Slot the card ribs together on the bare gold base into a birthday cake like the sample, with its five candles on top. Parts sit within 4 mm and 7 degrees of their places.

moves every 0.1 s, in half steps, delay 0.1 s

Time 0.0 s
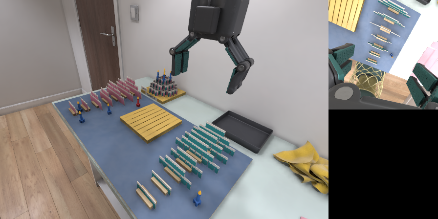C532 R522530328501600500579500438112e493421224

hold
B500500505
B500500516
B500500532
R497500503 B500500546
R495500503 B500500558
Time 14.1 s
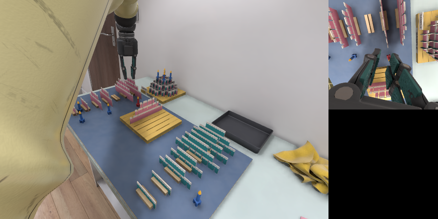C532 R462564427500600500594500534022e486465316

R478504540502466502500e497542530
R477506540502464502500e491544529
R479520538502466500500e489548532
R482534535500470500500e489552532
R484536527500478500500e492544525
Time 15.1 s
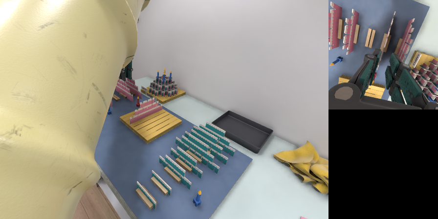C532 R454573442500600500571500570022e484485329

R498500498
R498512500
R500524500
R500534500
R500534500
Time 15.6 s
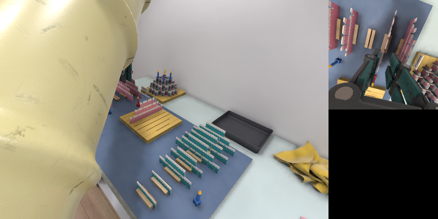C532 R454576441500600500571501570022e484486330

R500526500
R500516500
R500508498
hold
R500500500
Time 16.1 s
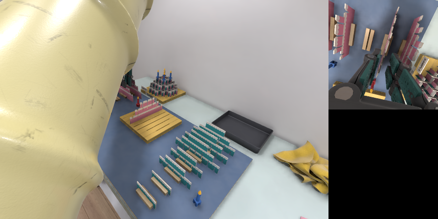C532 R454582441500600500571500570022e484488331

R500500500500500500478
hold
hold
hold
hold
hold
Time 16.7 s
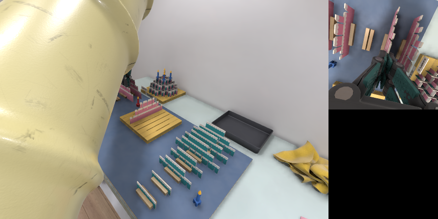C532 R454582441500600500571500570001e484488331

R498496500
R498486500
R500468500
R500436500
R500408500
R500400500
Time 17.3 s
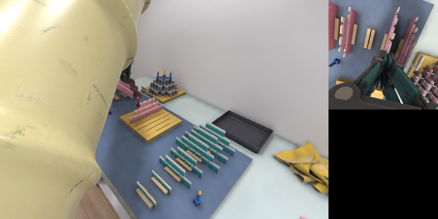C532 R454575441500600500571500570001e484485329

R498414500
R500452500
R500486500
hold
hold
